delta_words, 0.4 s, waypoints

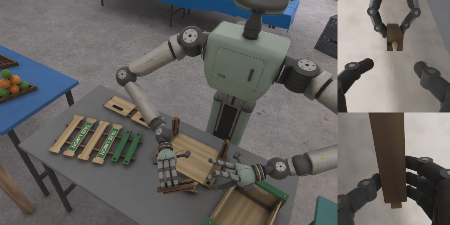R 52 795 449, 11 2 -99, -20 -98 -4, 23, tips 0 -21 144, 23 19 146, 0 19 146, -23 20 146. L 197 761 448, -96 25 -12, 25 97 3, 54, tips 0 37 145, 23 -103 129, 0 -35 147, -23 -102 129. Base. Camera 1827, 4 69 72, 100 -6 0

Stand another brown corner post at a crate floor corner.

R up 2 tipaway 0 close 14t500525488i500485495m500484494r500485495 L left 18 down 2 near 2 tipleft 1 open 1t500500500i500500500m500500500r500500500 B499500500
